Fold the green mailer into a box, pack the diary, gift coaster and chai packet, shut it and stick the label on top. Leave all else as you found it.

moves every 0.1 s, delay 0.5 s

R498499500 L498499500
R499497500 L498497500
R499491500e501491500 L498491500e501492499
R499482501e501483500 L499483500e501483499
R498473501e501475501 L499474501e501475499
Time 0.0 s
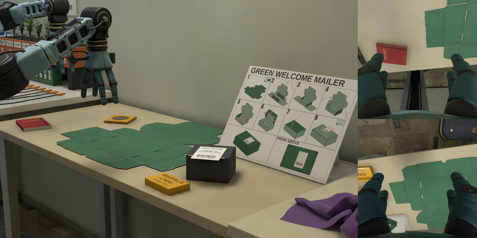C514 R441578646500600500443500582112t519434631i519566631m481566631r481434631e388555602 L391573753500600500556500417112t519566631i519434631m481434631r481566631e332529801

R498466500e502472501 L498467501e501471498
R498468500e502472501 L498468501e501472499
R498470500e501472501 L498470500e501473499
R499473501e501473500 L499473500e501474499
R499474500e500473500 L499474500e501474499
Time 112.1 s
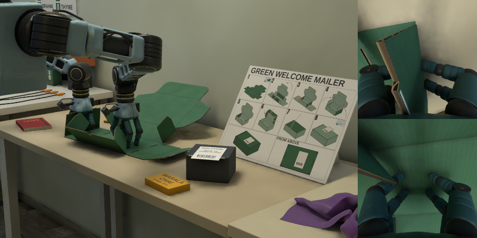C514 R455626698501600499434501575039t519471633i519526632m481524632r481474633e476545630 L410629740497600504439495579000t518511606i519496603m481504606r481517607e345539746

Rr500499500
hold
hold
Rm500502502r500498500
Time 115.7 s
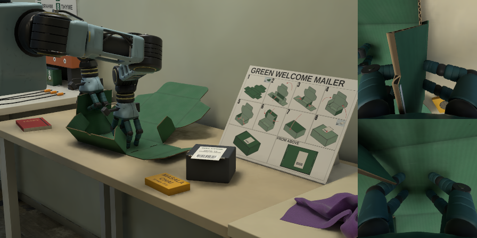C514 R455626698500600500434501576039t518472633i519526632m481524633r481474633e476546630 L425610727507600494428509569000t518514606i519498602m481502606r481515606e350533746

hold
hold
hold
Rm500505501
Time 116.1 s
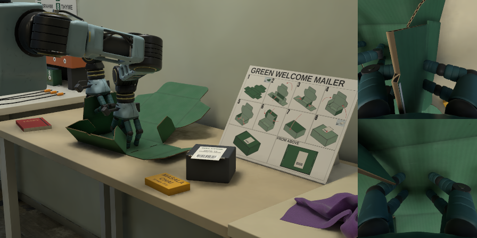C514 R455626698500600499434501575039t518472633i519526632m481524633r481474633e476546630 L432611721509599491429513569000t518514607i519497602m481502606r481515606e356535745

Lm500516478
hold
Lt500493496m500515480r500490493
Rm500505502 Lt500497498i500501499m500508491r500495497
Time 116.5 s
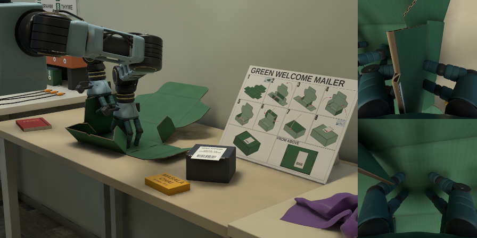C514 R455626698500600499434501575039t518472633i519526632m481524633r481475633e476546630 L432612720510599491429513569000t518514607i519497602m481502607r481515606e357536745

Lt500501500i500499500m500499500r500501500
Rt499506500 Lt500503500i500497500m500497500r500503500
L501500499t500504500i500496500m500496499r500504500
Lt500511504i500482503m500480500r500510504
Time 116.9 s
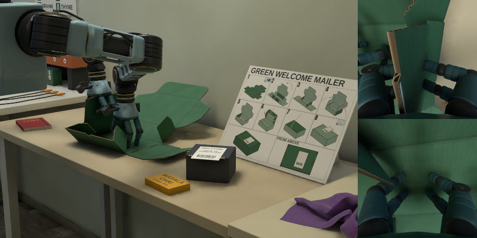C514 R455626698500600499434501575038t518472633i519526632m481524632r481475633e476546630 L432612720510599491429513569000t518514607i519497602m481502606r481515606e357536745

Lt500526516i500463516m500463512r500527520
Lt500541523i500448525m500459523r500543523
Lt500543517i500444518m500463521r500543517
Rm500504502 Lt500517508i500461509r500527507
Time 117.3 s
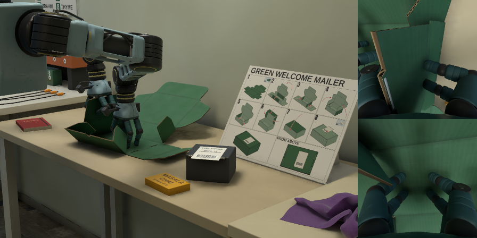C514 R455626698500600499434501575038t518472633i519526632m481525632r481475633e476546630 L433611720510599491428513568004t518516607i519496603m481499608r481517607e357536745

Rt499505500 Lt500500502i500490504m500485505
Lt500494501i500508504m500492501r500498501
Lt500501501i500512504r500494501
Li500509502
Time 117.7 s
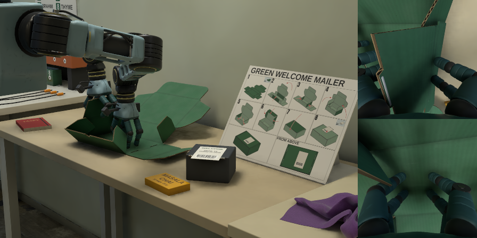C514 R455626698500600499434501575038t518473633i519526632m481525633r481475633e476546630 L433611720510599491427513567057t519541623i519467618m481471619r481540624e357536745

Lt500501500r500495500
Rt499505500m500504501 Lt500498501m500503501r500498501
Lt500487503i500517503m500519502r500482504
Lt500476503i500534500m500536499r500465503
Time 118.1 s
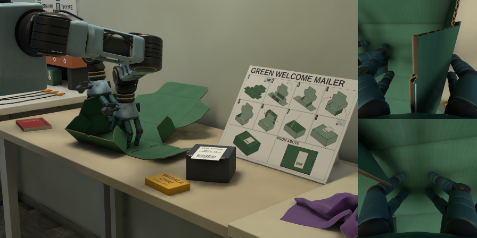C514 R455626698500600499434501575038t518472633i519526632m481525633r481475633e476546630 L432611720510599491427514567106t519560631i519438630m481445631r481565631e357536745

Rt500504500 L501500501t500469502i500545496m500545494r500452499
Rm500503502 L499491503t500478500i500534495m500533494r500462497
L495480505t500487497i500512496m500514495r500476495
L493470507500500501500t500496496i500497496m500495494r500490495
